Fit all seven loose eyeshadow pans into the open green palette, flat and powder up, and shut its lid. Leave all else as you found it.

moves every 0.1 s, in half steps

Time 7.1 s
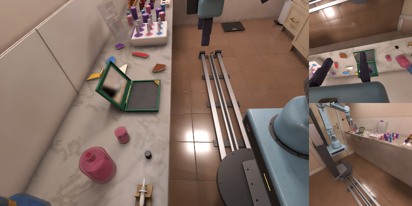C548 R522549336500600499492499400072e596477315

hold
R495500506
R486500517500504500460
R471500538500508498500
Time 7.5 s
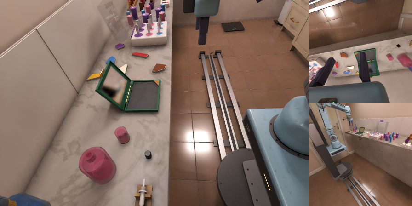C548 R519549338500600499490499400060e595477315

R455502558500510496500
R439502577498514496500
R428502590498516496500
R425502594499516494500
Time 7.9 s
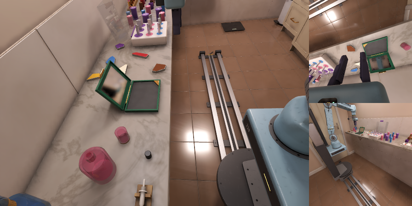C548 R506549356504600498480499402032e578479324

R423502598499518494500
R423512596500518496500
R425526594500518496500
R423548596498518496500
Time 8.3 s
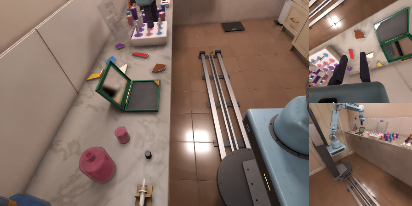C548 R488553377508600497467500406032e557488337

R423572598498518496500
R430588588498516496500
R437594579498516498500
R453592560498512500500
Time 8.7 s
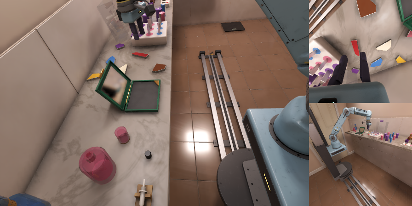C548 R473572395511599494456500410032e536506352

R469588537500508500500
R484568517500504500500
R493546505
R500524500
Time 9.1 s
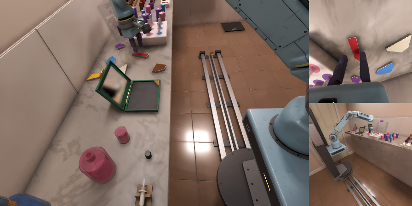C548 R470585399511599494453500411032e529515358

R500508498
R500502498
hold
hold
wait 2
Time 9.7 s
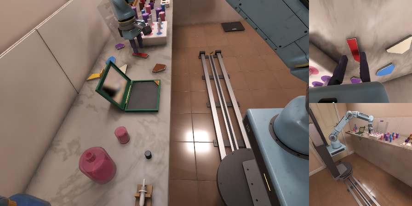C548 R470586399511599494454500411032e530515358

R500504502500500500497
R500510504
R500516504
R500520504
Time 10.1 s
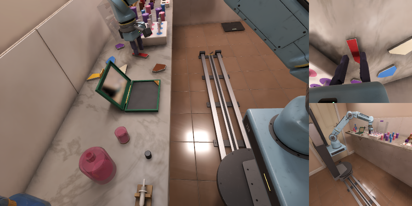C548 R470588399511599494454500411029e529516358

R500518502
R500514500
hold
hold
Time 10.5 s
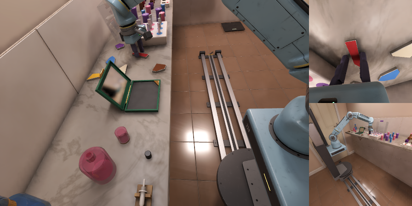C548 R470590400511599494454500411029e528517359

R500500500500498500488
hold
R500500500500500500500
hold
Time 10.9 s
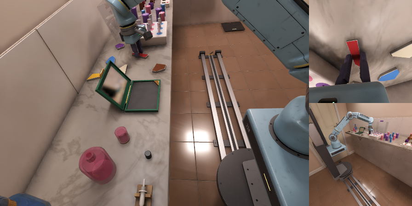C548 R470590400511599494454500411020e528517359

hold
R500500500500500500495
hold
hold
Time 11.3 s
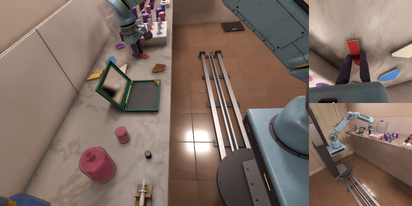C548 R470590400511599494454500411020e528517359

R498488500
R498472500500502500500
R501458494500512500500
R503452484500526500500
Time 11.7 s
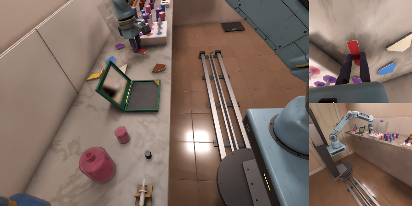C548 R470584398510599493448500414020e529515358

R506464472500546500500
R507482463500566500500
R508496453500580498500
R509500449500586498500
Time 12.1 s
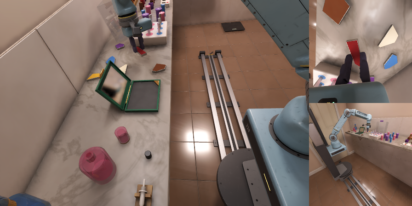C548 R472580390506599489413500451020e532509351

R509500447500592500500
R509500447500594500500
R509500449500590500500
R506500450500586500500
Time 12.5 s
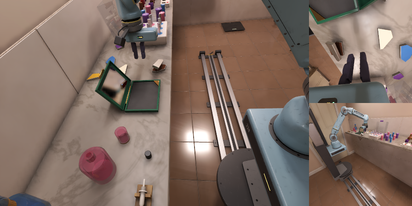C548 R474580378497599488402499519015e534502340

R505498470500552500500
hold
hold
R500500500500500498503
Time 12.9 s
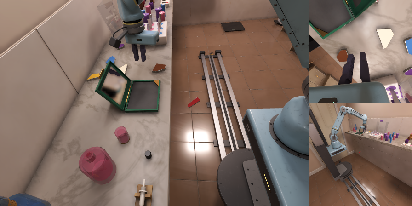C548 R474580376495599489406499533016e536500336

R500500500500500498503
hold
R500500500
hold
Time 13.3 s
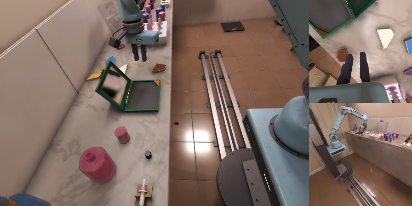C548 R474580376496599489406500533018e535500336

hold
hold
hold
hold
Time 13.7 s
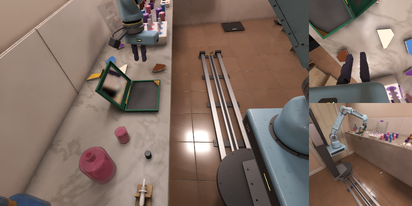C548 R474580376496599489406500533018e535500335

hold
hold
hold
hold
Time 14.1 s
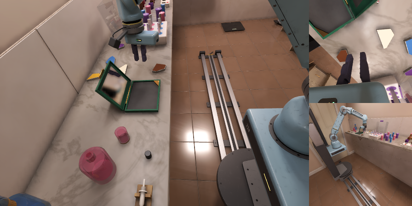C548 R474580376496599489406500533018e535500335

R500488500
R500474498
R503456490
R504444478502500498521
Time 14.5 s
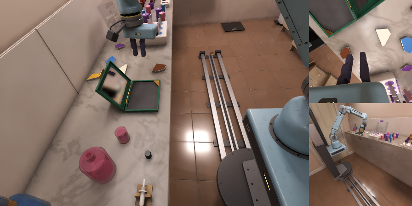C548 R475573374496599489406500533019e537498334

R508448457506500499500
R512466433506500499500
R518482409508500497500
R521494399510500497500
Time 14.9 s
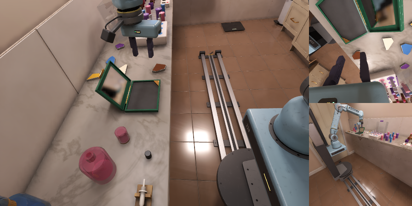C548 R478566358498600495406500533039e545492325

R519498403508500497500
R517500421506500497500
R511500443504500496500
R507500464504500498500
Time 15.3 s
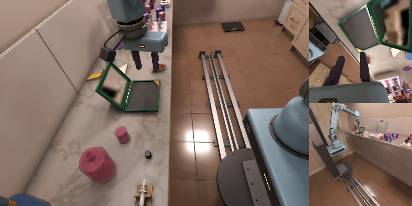C548 R481566343500600500406500534039e551488316

R503500486
R502500496
hold
hold
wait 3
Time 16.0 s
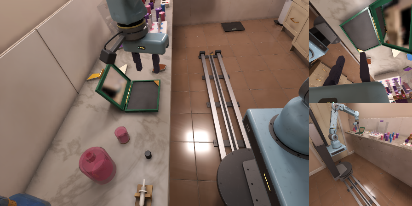C548 R482567342500600500406500534039e552487315

R495500510500508500500
R490500521500518500520
R480502542500532500500
R472500562500548500500
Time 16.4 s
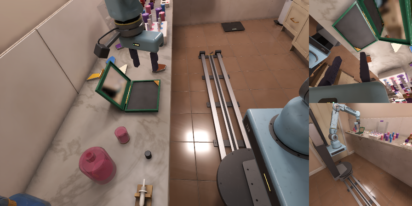C548 R479566348500600500414500551054e549489316

R465502581500564500500
R459502595500574500500
R457502603500580500500
R457502601502578502500
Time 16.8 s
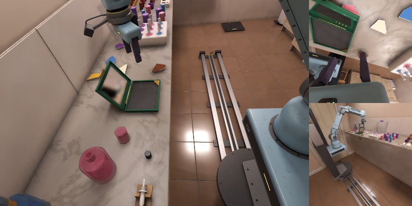C548 R469566369501600500455501589059e535498322

R459504595502574502500
R462508589500570500500
R470520572500556500500
R479530550502540502500
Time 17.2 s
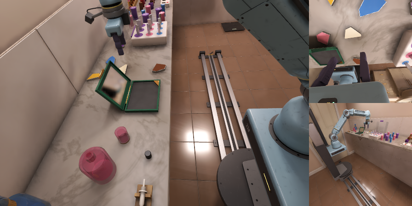C548 R462569386501600500500500600059e522511332

R487528529502524502500
R495522514500510500500
R500512502
hold
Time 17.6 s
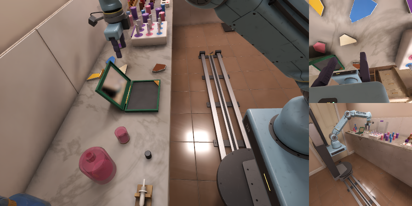C548 R461573389500600500508500600059e519515334

hold
hold
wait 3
R508500495500500502500
R521500488502500504500
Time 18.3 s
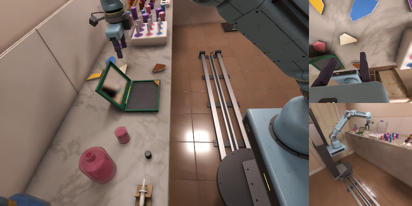C548 R462573388499600500508500600059e520514334

R542498476501500506500
R563498465501500510500
R582496457501500512500
R593496450501500512500
